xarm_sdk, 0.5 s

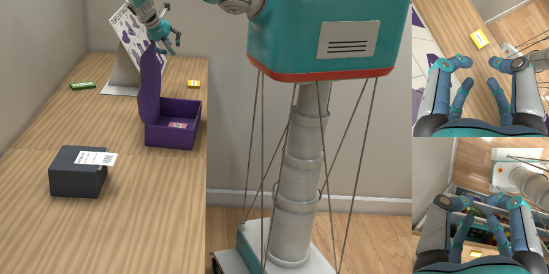R 361 -135 957, -1 -1 -100, -71 70 0, 32, tips 0 -23 123, 22 0 123, 0 22 123, -22 0 123. L 321 390 972, 31 -56 -77, -16 -83 54, 36, tips 0 25 123, 24 0 123, 0 -24 123, -24 0 123. Base. Camera -1226 811 1433, 84 -31 -45, -32 -95 6
right.set_servo_cartesian([361.2, -134.7, 957.4, 179.9, -0.7, -134.7])
right.set_gripper_position(213)
right.move_thumb(0.0, -22.6, 123.0)
right.move_index(21.9, 0.0, 122.8)
right.move_middle(0.0, 22.4, 123.5)
right.move_ring(-22.5, 0.0, 123.4)
left.set_servo_cartesian([320.7, 390.3, 972.3, 145.2, -20.2, 2.4])
left.set_gripper_position(240)
left.move_thumb(0.0, 25.1, 123.1)
left.move_index(23.8, 0.0, 123.1)
left.move_middle(0.0, -23.9, 123.1)
left.move_ring(-24.1, 0.0, 123.0)
base.move(0.0, 0.0, 0.0)

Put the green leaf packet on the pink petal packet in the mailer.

right.set_servo_cartesian([361.3, -134.7, 957.4, 179.9, -0.7, -134.7])
right.set_gripper_position(210)
right.move_thumb(0.0, -22.8, 122.4)
right.move_index(22.3, 0.0, 122.6)
right.move_middle(0.0, 22.0, 123.5)
right.move_ring(-22.0, 0.0, 123.5)
left.set_servo_cartesian([265.8, 510.4, 1000.9, 146.8, -20.0, 9.5])
left.set_gripper_position(250)
left.move_thumb(0.0, 25.2, 123.5)
left.move_index(25.2, 0.0, 123.5)
left.move_middle(0.0, -25.4, 123.5)
left.move_ring(-25.2, 0.0, 123.4)
base.move(0.2, 0.0, 0.0)
